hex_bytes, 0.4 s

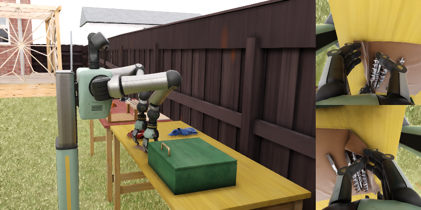R -42 602 1723, -9 100 -3, -95 -9 -30, 0, tips 0 -10 145, 23 -3 145, 0 6 149, -23 -2 144. L -107 594 1905, -4 100 0, 95 4 31, 33, tips 0 26 145, 23 -25 146, 0 -25 147, -23 -25 146. Base. Camera 634, 0 18 98, 100 -1 0

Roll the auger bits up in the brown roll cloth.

800800800800800800FFC8008008008008008008008008008008008007CA79A875800800800C058008057FE80080880080080C7FD800800800800800800
